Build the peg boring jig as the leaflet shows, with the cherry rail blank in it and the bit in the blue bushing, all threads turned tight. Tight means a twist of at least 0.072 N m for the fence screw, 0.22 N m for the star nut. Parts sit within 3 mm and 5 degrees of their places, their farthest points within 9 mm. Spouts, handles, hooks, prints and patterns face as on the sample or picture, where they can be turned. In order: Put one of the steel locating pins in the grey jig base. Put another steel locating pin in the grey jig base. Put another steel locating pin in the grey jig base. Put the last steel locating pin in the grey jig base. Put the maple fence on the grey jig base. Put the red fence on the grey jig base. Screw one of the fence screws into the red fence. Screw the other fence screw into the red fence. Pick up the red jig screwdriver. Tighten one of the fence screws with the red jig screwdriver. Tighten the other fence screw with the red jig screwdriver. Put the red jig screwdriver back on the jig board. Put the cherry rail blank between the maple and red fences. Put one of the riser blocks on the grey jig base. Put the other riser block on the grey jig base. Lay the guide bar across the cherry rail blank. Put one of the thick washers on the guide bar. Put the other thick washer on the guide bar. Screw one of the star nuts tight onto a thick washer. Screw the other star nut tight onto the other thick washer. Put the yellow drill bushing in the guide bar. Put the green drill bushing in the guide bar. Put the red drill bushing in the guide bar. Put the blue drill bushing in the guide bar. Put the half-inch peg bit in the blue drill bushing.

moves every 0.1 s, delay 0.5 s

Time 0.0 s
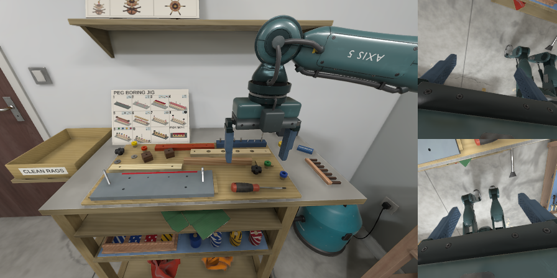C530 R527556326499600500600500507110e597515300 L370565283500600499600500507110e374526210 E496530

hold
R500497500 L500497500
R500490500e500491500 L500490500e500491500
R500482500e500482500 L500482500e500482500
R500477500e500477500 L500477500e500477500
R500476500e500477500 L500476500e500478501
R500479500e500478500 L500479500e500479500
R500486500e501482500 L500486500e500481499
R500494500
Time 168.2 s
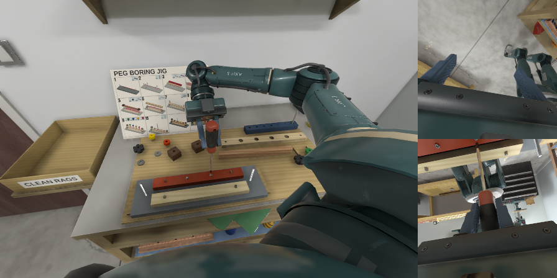C542 R503583333517563424597503524031e563546346 L363561206500600500581500559110e405522146 E464542

hold
R500503500500501500500
R500503500500506500500
R500503500500512500500
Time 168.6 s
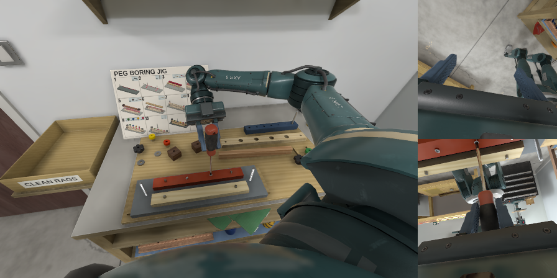C542 R503585333518562424597502524031e563548346 L363561206500600500581500559110e405522146 E464542

R500503499501517500500
R499503499501519500500
R499503500500519500500
R499503500500519500500
R499503500500519500500
R499503500501519500500e524496489
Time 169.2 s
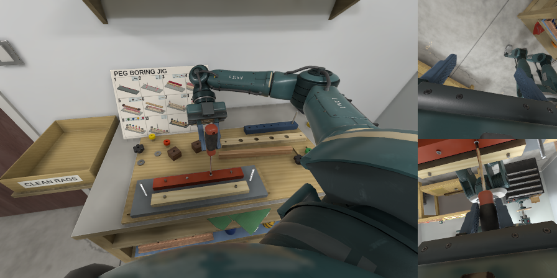C542 R503585333511562422599502516031e565548346 L363561206500600500581500559110e405522146 E464542

R499503501501519499500
R499503501500519499500
R499503501500519500500
R500503501501519500500
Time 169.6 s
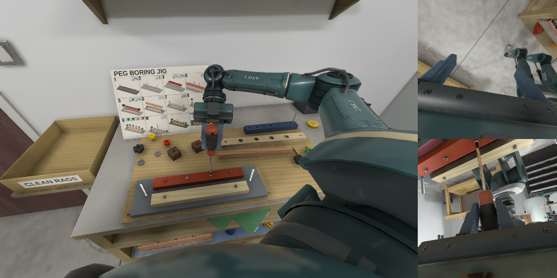C542 R503585333490562422599503490031e575548342 L363561206500600500581500559110e405522146 E464542

R500503501501519499500
R499503501500519499500
R499503501500519499500
R500503501500519500500
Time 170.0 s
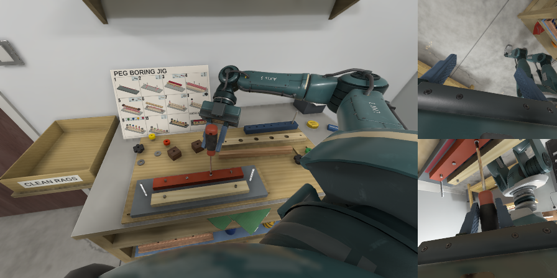C542 R502584333469561427593503463031e585547338 L363561206500600500581500559110e405522146 E464542

R500503501500519500500
R500503501500519499500
R499502501500519499500
R500502501500519499500
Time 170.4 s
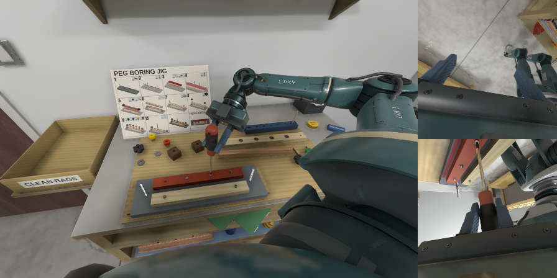C542 R502584333451561438580503440031e594546331 L363561206500600500581500559110e405522146 E464542

R500502501500519499500
R500502501500519499500
R500502501500519499500
R501502501500518499500
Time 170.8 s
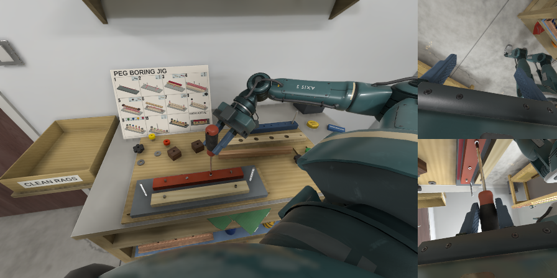C542 R502585334436561454560503420030e603545323 L363561206500600500581500559110e405522146 E464542

R501502501500518499500
R501502501499519500500
R500502501499517500500
R500502501499514499500e505500492
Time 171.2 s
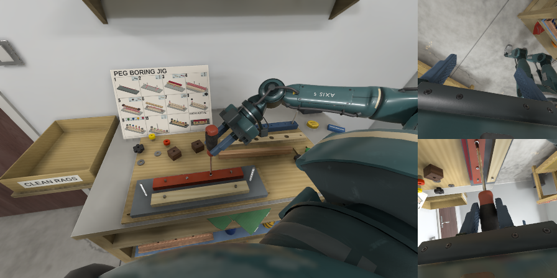C542 R501585334426561473536503407030e609544315 L363561206500600500581500559110e405522146 E464542

R500502500499509499500
hold
hold
hold
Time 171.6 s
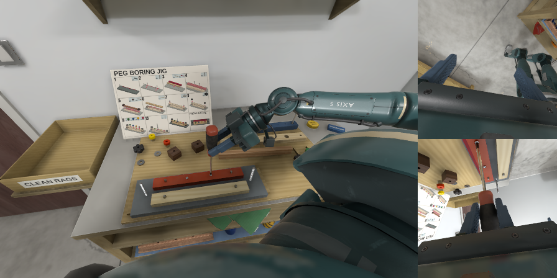C542 R502585334421561494510503401030e613542308 L363561206500600500581500559110e405522146 E464542

R500497500500498500500
R500494500500495499500
R500495500500484499500
R500498499500473500500
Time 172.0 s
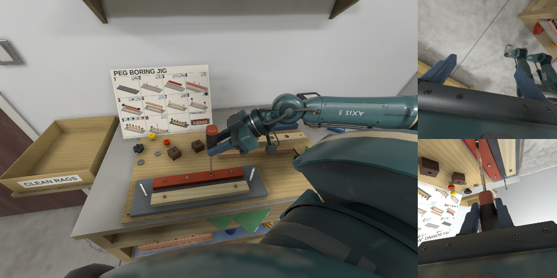C542 R502585335421561504496502400030e615542305 L363561206500600500581500559110e405522146 E464542

R500499498499466501500
R500499498500463501500
R500499498500463500500
R500499498500463500500
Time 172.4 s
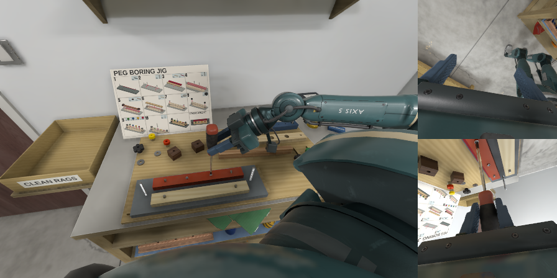C542 R502584334421561502500502400030e614542306 L363561206500600500581500559110e405522146 E464542

R501500498500463500500e464502537
R502501498500463500500
R502500499501464500500
R502501499501464500500
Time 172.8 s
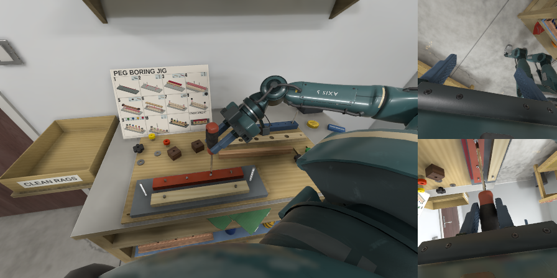C542 R502583334428561467544502410030e607544317 L363561206500600500581500559110e405522146 E464542

R502500499500463500500e455499525
R502500499500464500500
R501499500500468500500
R501500500500473500500
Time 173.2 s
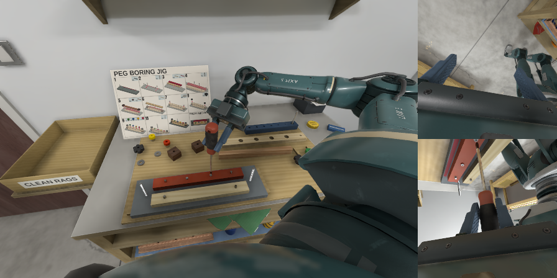C542 R502583333456561435584502445030e592546333 L363562206500600500581500559110e405522146 E464542

R501500500500484499500
R501500500
hold
R500500500500500501500
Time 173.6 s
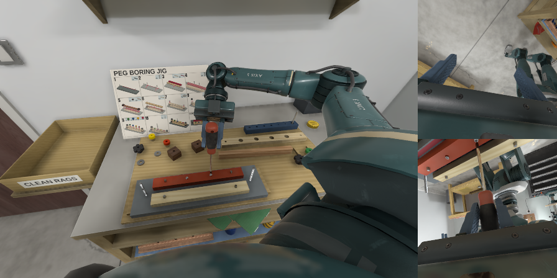C542 R503583333495562422600503495030e573546343 L363561206500600500581500559110e405522146 E464542

hold
R500500500500500500500
hold
R500503500
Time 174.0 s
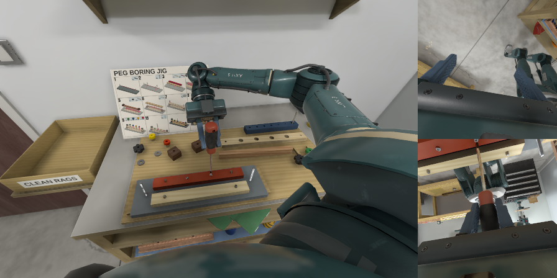C542 R503583333515562423598502521030e564547346 L363561206500600500581500559110e405522146 E464542

R500505499
R500506499
R500505500
hold
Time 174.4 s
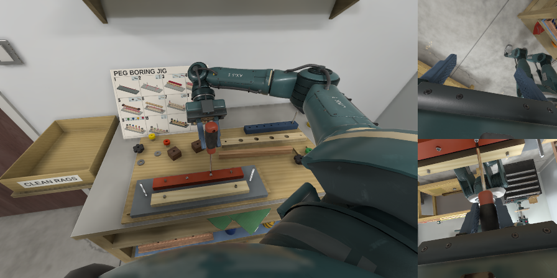C542 R503583333515562423598503521030e564547346 L363561206500600500581500559110e405522146 E464542

hold
hold
R500503500501506500500
R499503500501513500500
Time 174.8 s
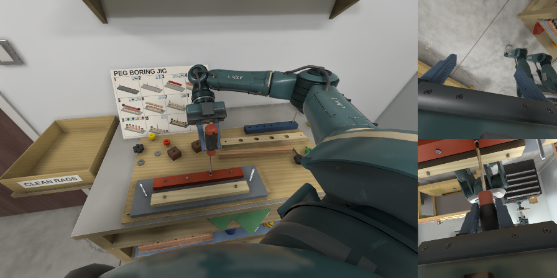C542 R503584333515562423598503521030e564548346 L363561206500600500581500559110e405522146 E464542

R500503500501517500500
R499503500500518500500
R499503500500518500500
R499502500500519500500
R499502500501519500500
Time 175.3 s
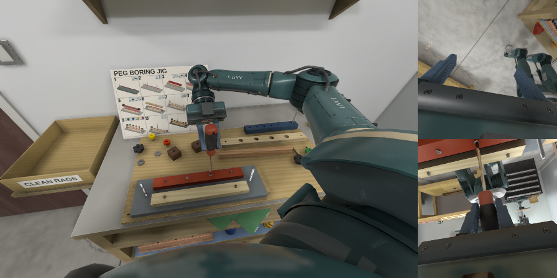C542 R503584333513562423598502518030e565548346 L363561206500600500581500559110e405522146 E464542

R499502501501519500500
R499502501500518500500
R499502501500518500500
R499502501500519499500
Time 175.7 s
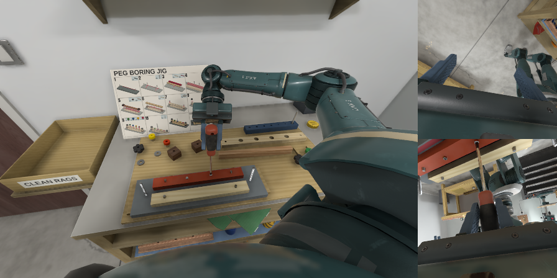C542 R503585333493562422600503494030e574548343 L363561206500600500581500559110e405522146 E464542

R500502501500519499500
R500502501501519499500
R500502501500519499500
R500501501500518500500
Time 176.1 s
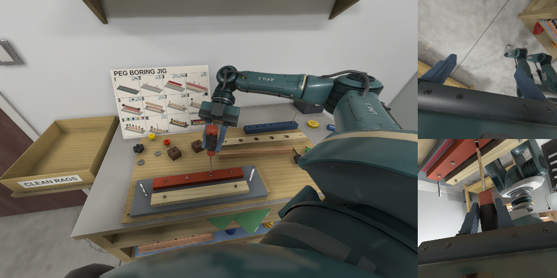C542 R502585333473561426594503467030e583548338 L363561206500600500581500559110e405522146 E464542

R500501501500518500500
R500501501500519499500
R500501501500519499500
R500501501500518499500
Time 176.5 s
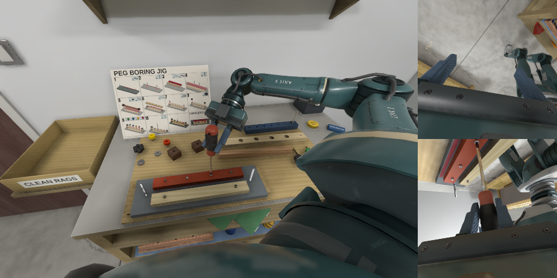C542 R502585333454561436582503443030e593547332 L363561206500600500581500559110e405522146 E464542

R500501501500518500500
R500501501500518500500
R500502501499518499500
R500502501499518499500
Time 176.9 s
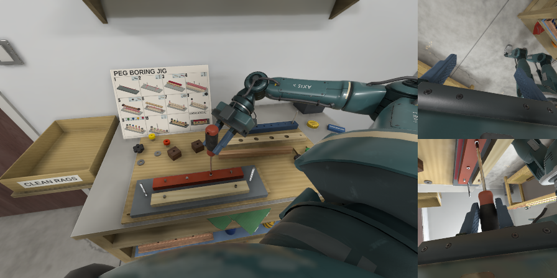C542 R502585333438561451564503423030e601546324 L363561206500600500581500559110e405522146 E464542

R500502501500518499500
R500502501500518499500e510499485
R500502501499518499500
R501502501499516500500
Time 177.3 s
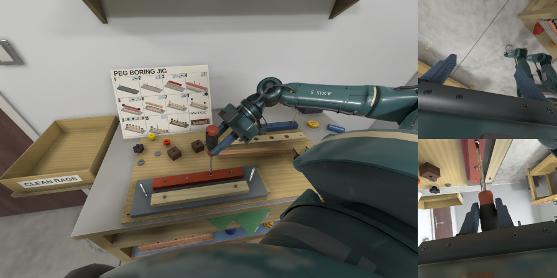C542 R502585334427561469542503409030e608544316 L363561206500600500581500559110e405522146 E464542

R501501500499514500500
R500501500
R500501500500503499500
hold
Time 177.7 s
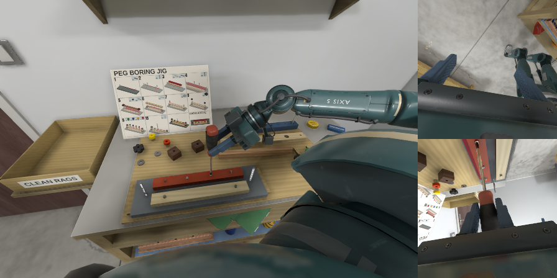C542 R501585334422561489516503401030e612543310 L363561206500600500581500559110e405522146 E464542

R500501500
hold
hold
R500497500499498500500
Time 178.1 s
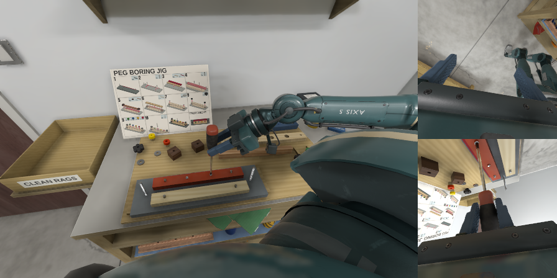C542 R502585334421561504497502400030e615541305 L363561206500600500581500559110e405522146 E464542

R500494500499494499500
R499495500500484499500
R500498499500473500500
R500499498500466501500
R500499498500464501500
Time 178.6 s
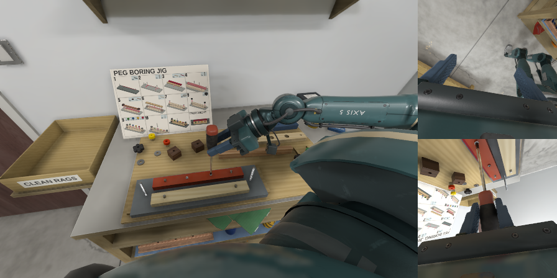C542 R502585334421561504496502400030e615541305 L363561206500600500581500559110e405522146 E464542

R500499498500464500500
R500499498500464500500e468504538
R501500499500464500500
R502501499501464500500e462502534
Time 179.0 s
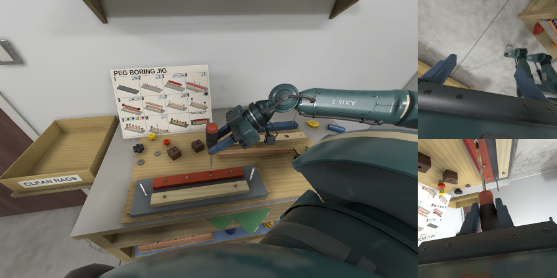C542 R502583334423562487518502402030e612543310 L363561206500600500581500559110e405522146 E464542

R502501498500464500500
R501500499500464500500
R501500499500465500500
R502500499501465500500e456499521
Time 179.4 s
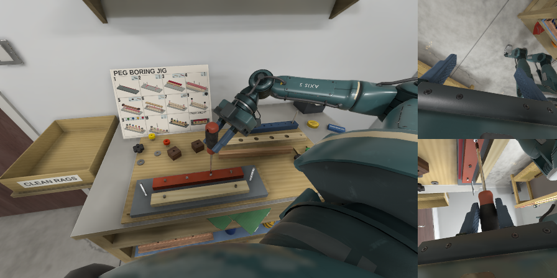C542 R502583333439561449565502424030e601546325 L363561206500600500581500559110e405522146 E464542

R502500499500468500500
R502500500500474500500
R501500500500485500500
hold
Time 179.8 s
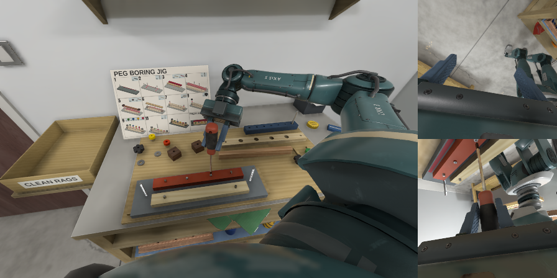C542 R502583333473562426595503468030e583548338 L363562206500600500581500559110e405522146 E464542

R500500500500499500500
hold
R500500500
hold
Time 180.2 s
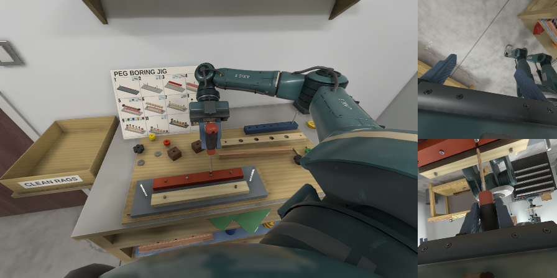C542 R503583333508562422599503513030e567548345 L363562206500600500581500559110e405522146 E464542

R500502500
R500504500
R500505500
R500504500
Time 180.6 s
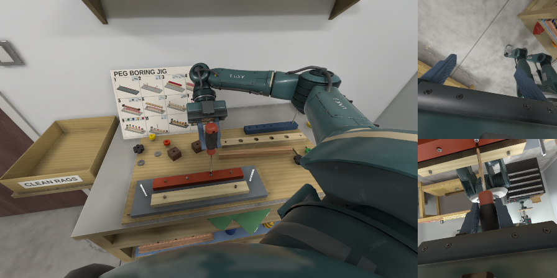C542 R503583333513562423598503518030e565548346 L363562206500600500581500559110e405522146 E464542

R500503500
hold
hold
R500502500500506500500
